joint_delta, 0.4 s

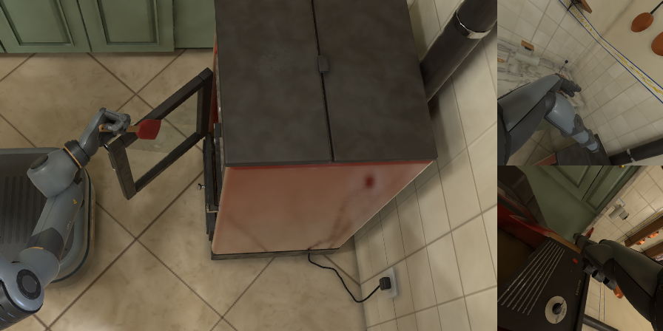R joints 36 43 -99 95 -86 -59 52, 442 11 797, 100 3 -1, -3 100 6, 0, tips 68 95 79, 25 44 63, 6 45 58, -14 42 50. L joints -22 92 78 132 -114 90 -41, 432 329 1353, 95 -22 -24, -20 -97 10, 96, tips 17 13 122, 29 -106 124, 6 -107 125, -18 -107 121. Torso joints 640. Camera 529 -543 1997, 12 35 -93, 99 -7 10

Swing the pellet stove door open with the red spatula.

R419368528460563421434500t498501500i500501497m500502497r500501497 L500501500499500499500500
